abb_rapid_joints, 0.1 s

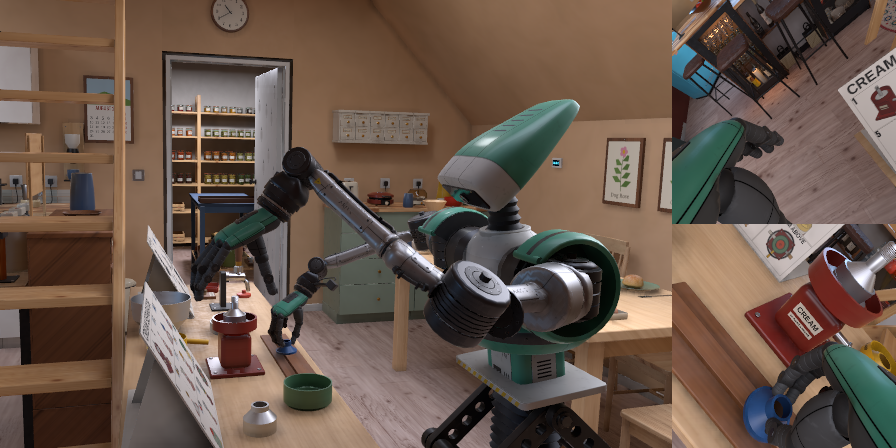R joints 90 107 -104 95 119 -39 -50, 375 -557 49, 1 -1 -100, 94 33 1, 21, tips 16 30 123, 23 66 125, 6 65 125, -10 40 63, -21 39 57. L joints 98 31 -57 85 58 -97 42, 604 135 362, 0 0 -100, -100 0 0, 96, tips 15 12 123, 21 -106 124, 4 -106 125, -13 -107 122, -28 -104 102. Torso joints 243. Base. Camera 731 1149 598, -27 -95 -12, -96 27 2
T_ROB_R: MoveAbsJ [90.1,107.3,-104.1,95.3,119.2,-39.2,-49.8], vmax, fine, tool0;
T_ROB_R: g_MoveTo 20.6;
T_ROB_R: Set_thumb [15.5,30.1,123.4];
T_ROB_R: Set_index [23.2,65.9,124.8];
T_ROB_R: Set_middle [5.9,65.4,124.8];
T_ROB_R: Set_ring [-9.7,40.2,63.4];
T_ROB_R: Set_little [-21.0,39.4,57.2];
T_ROB_L: MoveAbsJ [97.7,31.2,-57.0,84.6,58.2,-97.5,42.3], vmax, fine, tool0;
T_ROB_L: g_MoveTo 96.0;
T_ROB_L: Set_thumb [15.1,12.0,123.1];
T_ROB_L: Set_index [21.1,-105.7,124.2];
T_ROB_L: Set_middle [4.0,-106.2,125.3];
T_ROB_L: Set_ring [-12.5,-106.9,121.5];
T_ROB_L: Set_little [-28.1,-104.4,102.2];
Set_torso [243.1];
Set_base [0.0,0.0,0.0];

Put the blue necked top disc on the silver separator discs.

T_ROB_R: MoveAbsJ [90.1,107.4,-103.9,95.4,119.0,-39.5,-49.6], vmax, fine, tool0;
T_ROB_R: g_MoveTo 5.6;
T_ROB_R: Set_thumb [16.1,38.1,121.9];
T_ROB_R: Set_index [22.6,61.4,123.9];
T_ROB_R: Set_middle [5.9,60.4,122.8];
T_ROB_R: Set_ring [-9.7,40.2,60.4];
T_ROB_R: Set_little [-20.1,39.4,55.4];
Set_base [0.0,-0.1,0.0];
